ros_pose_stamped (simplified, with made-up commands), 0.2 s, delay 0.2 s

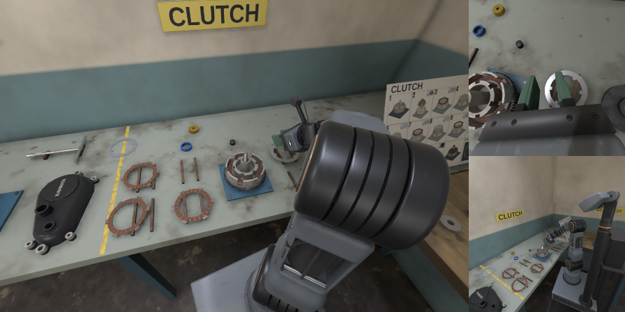R 414 -205 94, 76 19 -62, 26 -97 2, 30. Base. Head -23 46. Camera 14 135 521, 64 -28 -72, -39 -92 0
pose: {position: {x: 0.4135, y: -0.2047, z: 0.0940}, orientation: {x: -0.891, y: -0.120, z: -0.434, w: 0.049}}
gripper: {position: 0.0303}
base: {forward: 0.0000, left: 0.0000, turn_left: 0.000}
head: {pan: -0.405, tilt: 0.799}

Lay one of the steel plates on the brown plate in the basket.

pose: {position: {x: 0.4115, y: -0.2478, z: 0.0759}, orientation: {x: -0.900, y: 0.013, z: -0.435, w: -0.008}}
